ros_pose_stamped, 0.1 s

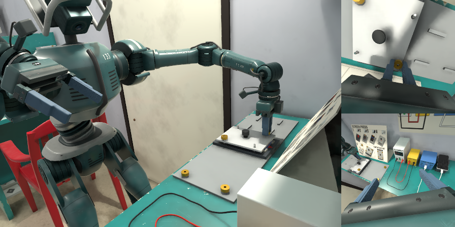R 395 -195 1112, 70 40 -59, 52 -85 4, 110. L 547 379 852, 0 0 -100, -5 100 0, 21. Base. Camera 810 -392 1234, -64 68 -35, 75 65 -10
right_pose: {position: {x: 0.3951, y: -0.1948, z: 1.1116}, orientation: {x: -0.856, y: -0.251, z: -0.439, w: 0.107}}
right_gripper: {position: 0.1100}
left_pose: {position: {x: 0.5468, y: 0.3785, z: 0.8524}, orientation: {x: 0.026, y: -1.000, z: 0.001, w: 0.000}}
left_gripper: {position: 0.0214}
base: {forward: 0.0000, left: 0.0000, turn_left: 0.000}

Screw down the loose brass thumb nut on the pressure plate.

left_pose: {position: {x: 0.5468, y: 0.3786, z: 0.8525}, orientation: {x: 0.026, y: -1.000, z: 0.001, w: 0.000}}
left_gripper: {position: 0.0354}
base: {forward: 0.0000, left: 0.0002, turn_left: 0.000}
